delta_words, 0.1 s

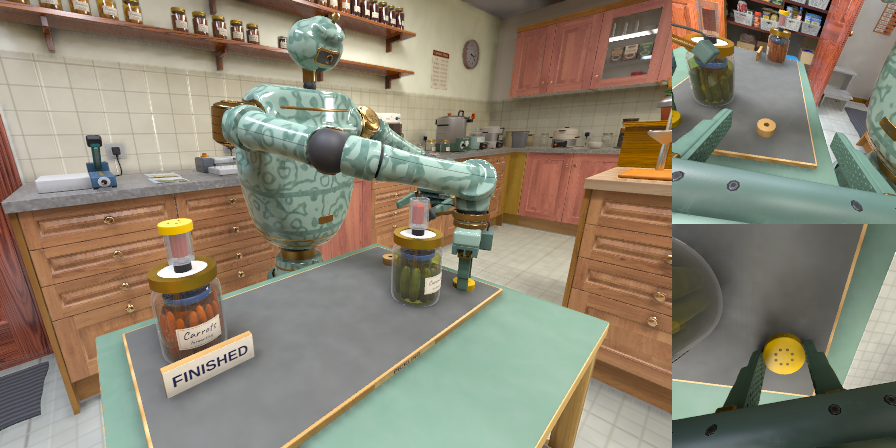R 268 303 598, 0 100 -1, 48 1 88, 43. L 219 195 822, -77 25 -58, -60 0 80, 110. Base. Camera 331, -1 28 96, 100 2 0

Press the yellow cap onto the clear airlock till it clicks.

R up 1 tipaway 0 close 11 L right 0 B500500500
